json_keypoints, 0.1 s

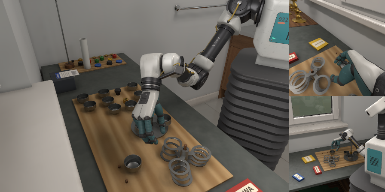R 591 -254 894, 2 40 -92, 100 -5 0, 40, tips 15 19 124, 24 74 125, 7 75 125, -10 41 66, -21 39 60. Base. Camera 1007 -39 1320, -72 -46 -52, -53 85 0
{"arm": {"points": [588.8, -301.2, 1003.9, 561.3, -252.2, 893.7, 621.2, -255.1, 893.8], "thumb": [14.9, 19.4, 124.2], "index": [23.8, 74.0, 125.3], "middle": [6.6, 74.6, 125.3], "ring": [-9.5, 40.5, 66.0], "little": [-21.3, 38.9, 59.5]}, "base": [0.0, 0.0, 0.000]}

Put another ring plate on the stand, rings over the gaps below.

{"arm": {"points": [567.4, -260.2, 1004.0, 547.3, -206.4, 894.3, 606.4, -218.4, 894.2], "thumb": [15.0, 19.4, 124.2], "index": [23.8, 74.5, 125.3], "middle": [6.6, 75.0, 125.3], "ring": [-9.6, 40.3, 65.7], "little": [-20.8, 39.0, 58.9]}, "base": [0.0, 0.1, 0.000]}
